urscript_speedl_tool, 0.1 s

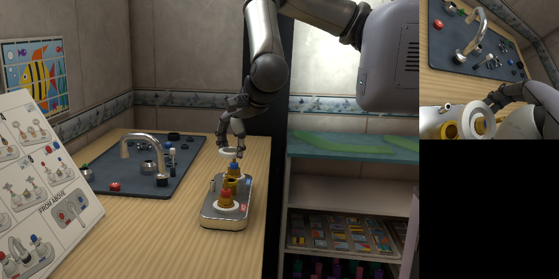R 50 267 805, 0 100 0, -53 0 85, 46, tips 13 10 104, 20 69 105, 5 69 105, -8 36 47. Base. Camera 396, 0 29 96, 100 -1 0

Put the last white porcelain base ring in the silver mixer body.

speedl(in_tool([-0.004, -0.004, 0.010, -0.02, 0.02, -0.05]), a=5)
rq_move(155)
set_thumb([0.000, 0.000, 0.000])
set_index([0.000, 0.000, 0.000])
set_middle([0.000, 0.000, 0.000])
set_ring([0.000, 0.000, 0.000])
set_base([0.000, 0.000, 0.00])
